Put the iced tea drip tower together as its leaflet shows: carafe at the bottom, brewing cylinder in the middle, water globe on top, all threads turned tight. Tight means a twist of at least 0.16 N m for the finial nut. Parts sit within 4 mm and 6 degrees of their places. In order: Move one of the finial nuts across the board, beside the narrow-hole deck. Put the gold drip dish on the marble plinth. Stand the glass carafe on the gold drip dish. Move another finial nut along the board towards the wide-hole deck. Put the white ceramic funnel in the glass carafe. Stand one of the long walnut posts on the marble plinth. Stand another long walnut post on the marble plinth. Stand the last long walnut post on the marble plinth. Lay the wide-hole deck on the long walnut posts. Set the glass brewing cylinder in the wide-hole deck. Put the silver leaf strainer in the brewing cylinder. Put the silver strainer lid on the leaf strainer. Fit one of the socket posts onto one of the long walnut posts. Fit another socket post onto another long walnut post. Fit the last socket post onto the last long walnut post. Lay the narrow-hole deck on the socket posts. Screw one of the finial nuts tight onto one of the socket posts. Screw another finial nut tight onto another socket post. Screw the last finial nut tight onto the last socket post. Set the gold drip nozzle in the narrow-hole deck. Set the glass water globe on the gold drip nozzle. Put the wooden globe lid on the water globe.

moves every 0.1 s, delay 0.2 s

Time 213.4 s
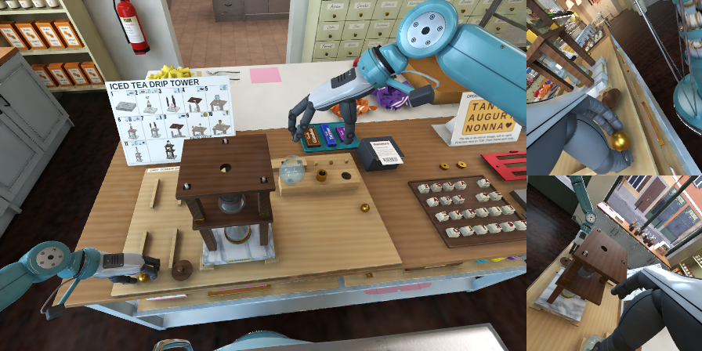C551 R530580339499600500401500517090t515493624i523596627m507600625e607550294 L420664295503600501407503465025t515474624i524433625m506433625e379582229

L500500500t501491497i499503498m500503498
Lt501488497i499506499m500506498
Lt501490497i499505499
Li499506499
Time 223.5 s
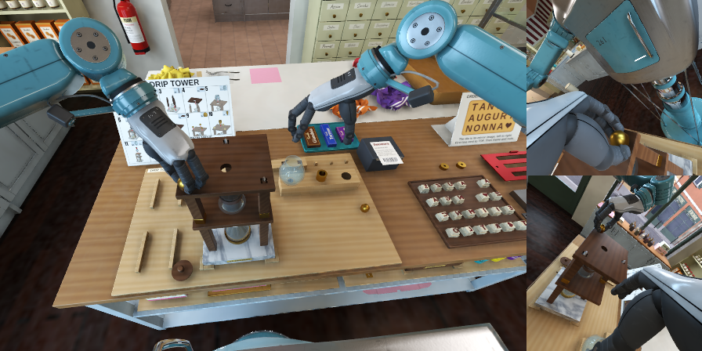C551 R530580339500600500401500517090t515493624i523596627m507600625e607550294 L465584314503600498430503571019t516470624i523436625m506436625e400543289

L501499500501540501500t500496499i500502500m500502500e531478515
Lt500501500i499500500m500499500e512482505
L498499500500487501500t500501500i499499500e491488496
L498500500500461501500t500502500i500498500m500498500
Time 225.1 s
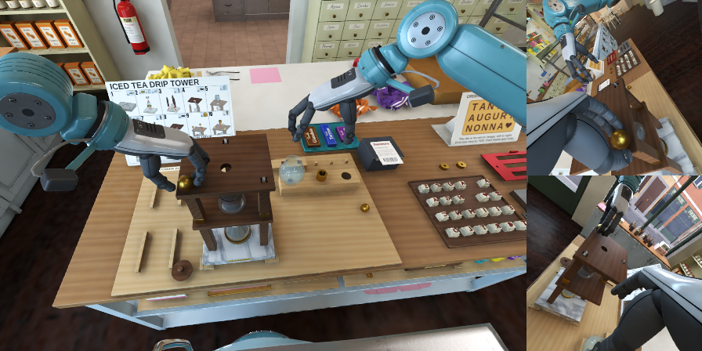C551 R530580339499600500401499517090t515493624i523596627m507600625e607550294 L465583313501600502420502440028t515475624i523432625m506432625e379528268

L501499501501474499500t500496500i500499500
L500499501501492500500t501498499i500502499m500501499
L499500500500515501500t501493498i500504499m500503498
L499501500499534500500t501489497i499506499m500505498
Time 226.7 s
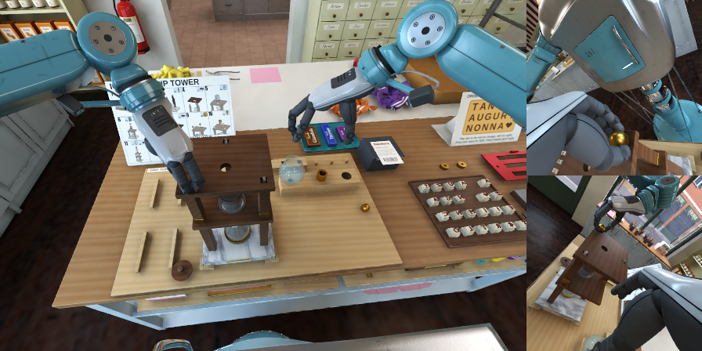C551 R530579339500600500401500517090t515493624i523596627m507600625e607550294 L465584314503600498444504583019t516470623i523437625m506436625e404539291

L500499501500520501500
Lt498491498i500504499m500505499
Lt498494498i500503499m500504499
hold
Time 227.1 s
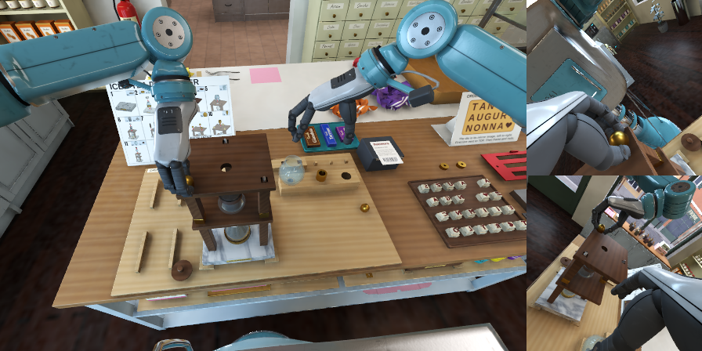C551 R530580339500600500401500517090t515493624i523596627m507600625e607550294 L465584314501600497490503599019t516470624i524437625m506436625e413536296

hold
Lt500497500i500501500m500502500
L500500500500499500500t500500501i500500501m500499500
L500500499500484500500t500501500i500499500
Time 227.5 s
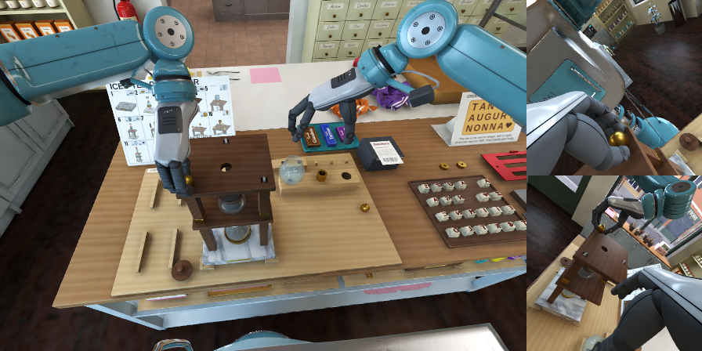C551 R530580339499600500401500517090t515493624i523596627m507600625e607550294 L465584314501600497490503599020t515471624i524437625m506436625e413536296

L500500499500463501500t500501500i500498500m500498500e472501487
L498500500500449500500t500502499i500498499m500498499
L498500500500445500500t500503500i500497500m500497500e455499473
L499500499500444500500t500503500i500496500m500497500
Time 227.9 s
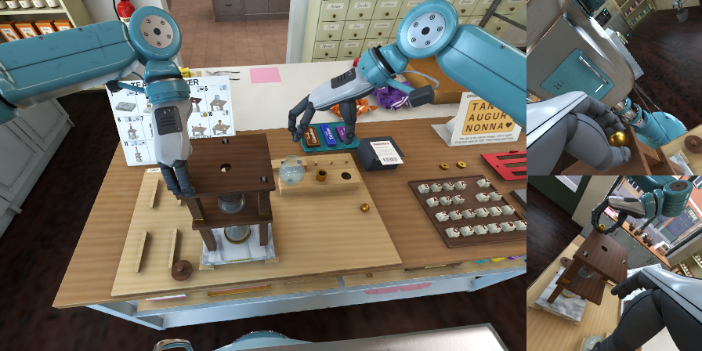C551 R530580339499600500401499517090t515493624i523596627m507600625e607550294 L465584314501600498456502590024t515472624i524435625m506433626e403537291

L500500499500443499500i500497500m500497500e459494466
L500500499500443499500t500502500
L499499499500444499500e471485467
L499500499501449499500i500499500e478478472
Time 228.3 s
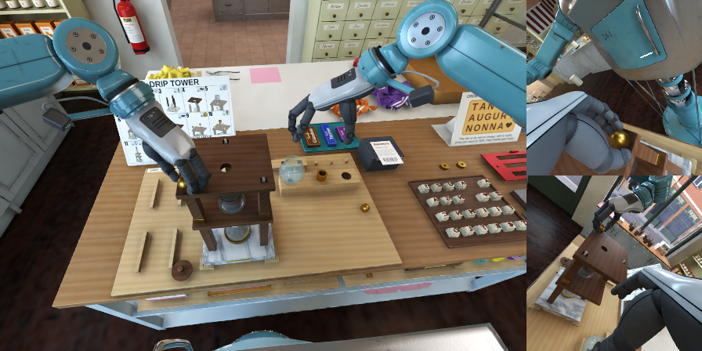C551 R530580339499600500401499517090t515493624i523596627m507600625e607551294 L465584314501600500402501518030t515475624i524431625m506430625e386534277

L500500499501456499500
L501499499500460499500t501499500m500501500
L501499499500461499500t501495500i500504500m500505500e498497496
Re500498500 L501500498500461500500e500512504
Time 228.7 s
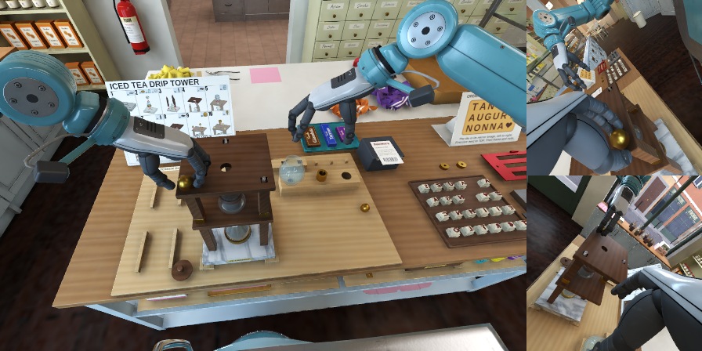C551 R530579339499600500401499517090t515493624i523596627m507600625e607550294 L465583313501600502413502452032t515476624i524430625m506430625e379526268

L501500500500462500500t500496500i500504500m500505500e505520511
L501500502501473499500t500499500m500501500
L500499501501490499500t500498499i499500500m500501499
L500499500500513500500t500493498i499502499m500503498
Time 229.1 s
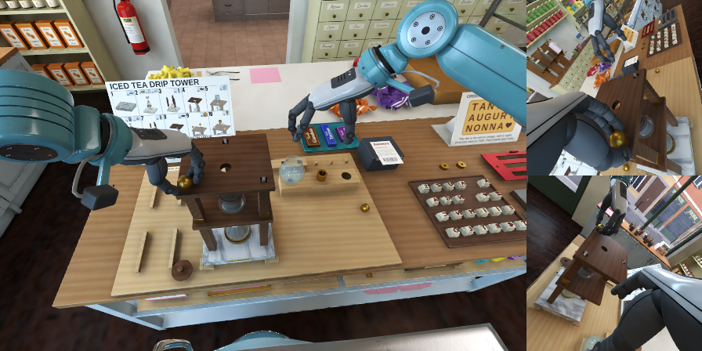C551 R530579339500600500401500517090t515493624i523596627m507600625e607550294 L465583313501600502444502417023t515472624i524434625m506434625e381531271

L499501499499533501500t501491498i499503499m500504498
L499501501500541500500i499504499m500504499
L499500502500542499500t500491498i499505499m500505499
L500499502500542499500t499492498
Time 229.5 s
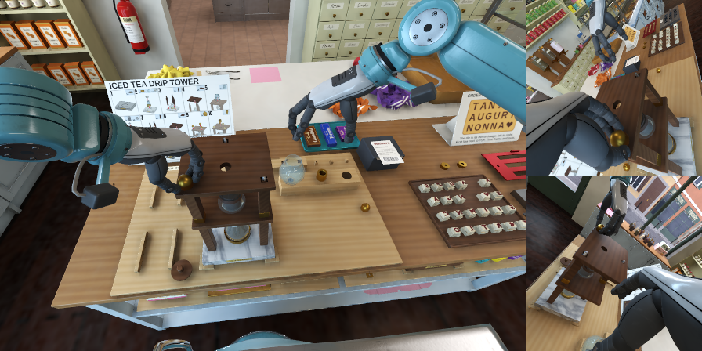C551 R530579339499600500401500517090t515493624i523596627m507600625e607550294 L465583313501600501425502434020t516469624i524434625m506435624e379531268

L500499501500545500500t499490498i500506499m500506499
L500500501500548500500t499490497m500506498
L501500501500552500500
L501500500500555500500
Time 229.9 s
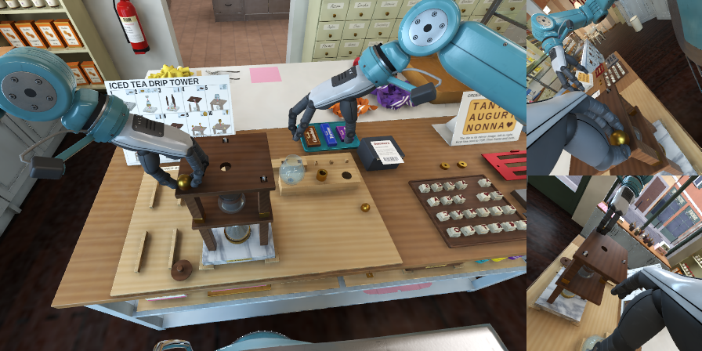C551 R530579339500600500401500517090t515493624i523596627m507600625e607550294 L465583313502600500400502492019t516469624i524435625m506435625e383536274

L501500500500556500500
L501500501500557500500e545502533
L501499501500557500500
L501500500500557501500e546492525
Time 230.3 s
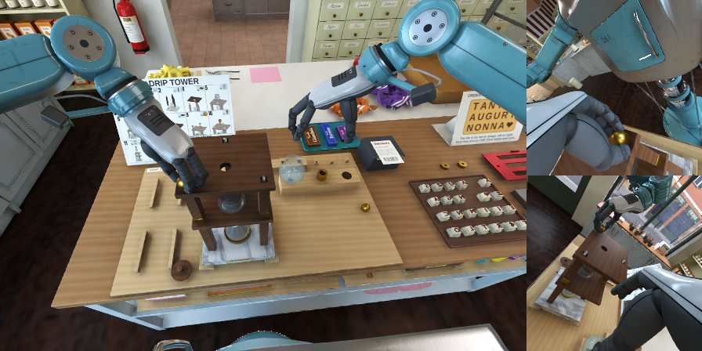C551 R530579339500600500401500517090t515493624i523596627m507600625e607549294 L465583314503600498425503566019t516470624i524436625m506436625e398539288

L501500500501546501500t499494499i499503499m500503499e535485517
L500499500501524502500t500499500i500501500m500501500
L499499500501496502500t500501500i500499500m500499500
L498500499500468501500t500501500i500498500m500498500e477500490
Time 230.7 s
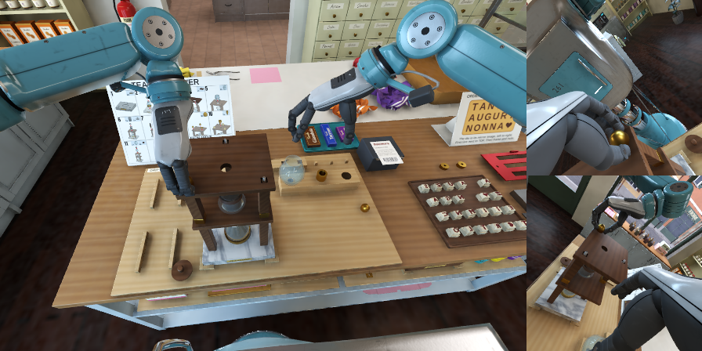C551 R530580339500600500401500517090t515493624i523596627m507600625e607550294 L465584314502600497487503599020t516470624i524435625m506435625e412536295

L498500500500451500500t500502500i500498500m500498500
L498500500500445500500t500502500i500497500m500497500e455500474
L499500499500444500500t500503500i500497500m500497500
L500499499500443500500e457496466
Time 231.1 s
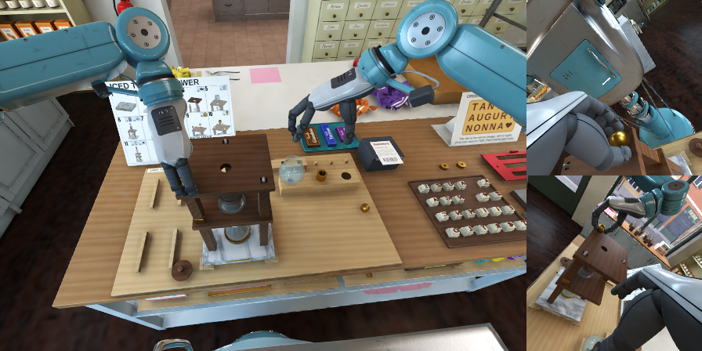C551 R530580339499600500401499517090t515493624i523596627m507600625e607550294 L465584314502600498442502581025t516472624i524433625m506433625e399537288

L500500499500443500500t500502500
L499500499500444499500t499502500i500499500e468486465
L499500499501447499500e477479470
L500499499501453499500
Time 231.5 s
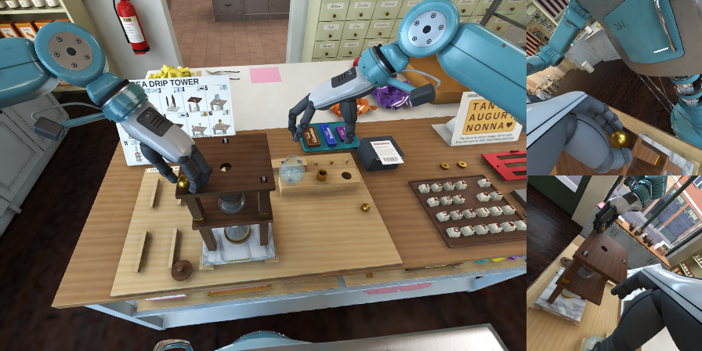C551 R530579339499600500401499517090t515493624i523596627m507600625e607550294 L465583314501600500401501512030t516475624i524430625m506430625e383533274

L501499498500459499500
L501500498500462499500t500496500i500505500m500505500
Re500499500 L501500499500461500500e500506502
L502499500500461500500t500496500i500505500m500505500e504520510
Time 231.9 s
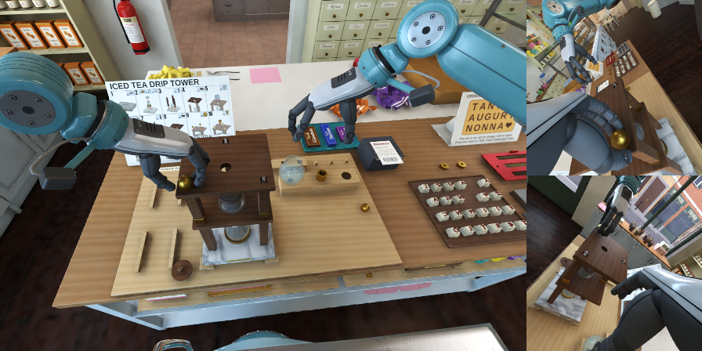C551 R530580339499600500401499517090t515493624i523596627m507600625e607550294 L464584313501600501415502448031t515476624i524430625m506430625e379526268

L501499501501471499500t500499500i500501500m500501500
L500500501501486499500t500498500i499501500m500502499
L500500500500509500500t500493498i499503499m500504498
L500501499500530501500t501488497i499505499m500506498
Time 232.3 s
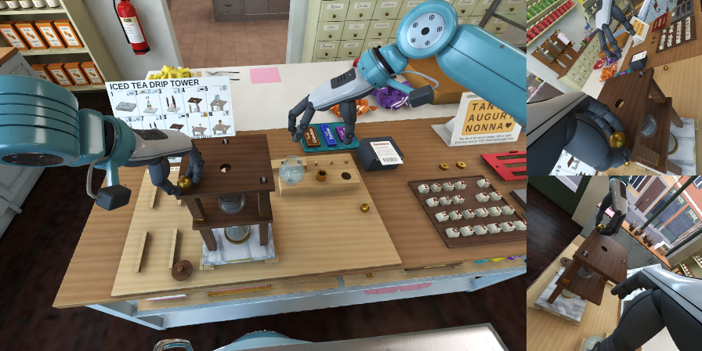C551 R530580339499600500401500517090t515493624i523596627m507600625e607550294 L465584313501600502448503415023t515472624i524435625m506435626e381532271

L499500500500540500500i499505498
L499500501500542499500t500489497i499506498m500507498
L499500502500542499500
L500499502500544500500e509514514
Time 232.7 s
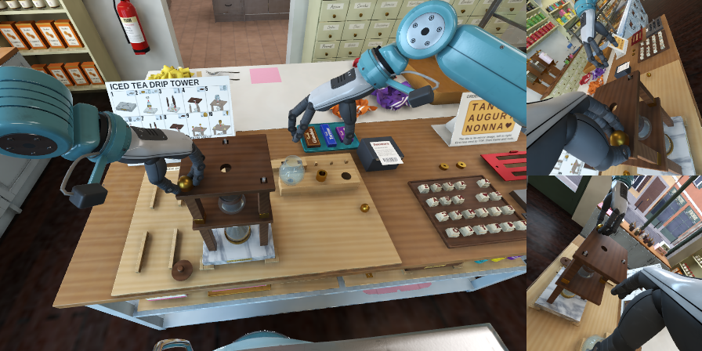C551 R530580339499600500401500517090t515493624i523596627m507600625e608550294 L465584313501600501417502444019t516470624i523436625m507436625e379533269

L500499501500547500500
L500500501500551500500
L501500501500554500500
L501499500500556500500e539504535
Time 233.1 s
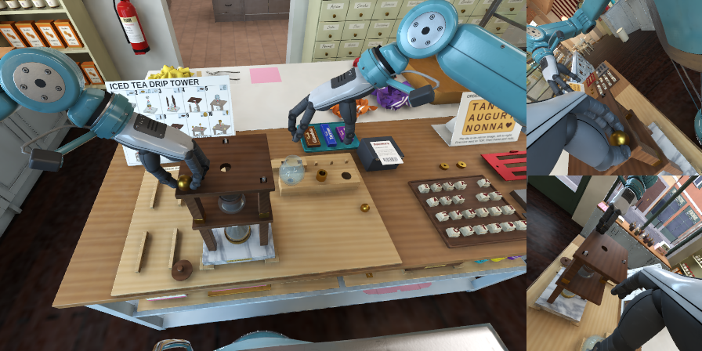C551 R530580339500600500401500517090t515493624i523596627m507600625e608550294 L465584314502600500400502507019t516470624i523436625m507436625e385539277

L501499500500557500500
L501499500500557500500
L501499500500557501500e547495527
L501499500501550501500e539484520
